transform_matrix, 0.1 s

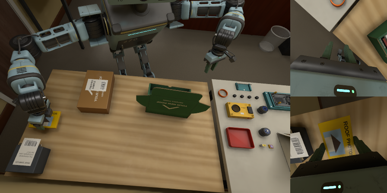R 443 -615 68, -9 -25 -96, -92 38 -1, 88. L 487 311 128, 14 1 -99, 8 -100 0, 36. Base. Camera 852 -280 805, -42 22 -88, 37 93 5
right matrix: -0.370 -0.924 -0.092 0.443 -0.890 0.381 -0.251 -0.615 0.267 -0.011 -0.964 0.068; gripper: 0.088
left matrix: 0.987 0.080 0.138 0.487 0.079 -0.997 0.013 0.311 0.139 -0.002 -0.990 0.128; gripper: 0.036
base: 0.000 0.000 0.000

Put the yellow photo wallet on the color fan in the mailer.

right matrix: -0.370 -0.924 -0.095 0.441 -0.889 0.382 -0.253 -0.598 0.270 -0.009 -0.963 0.119; gripper: 0.082
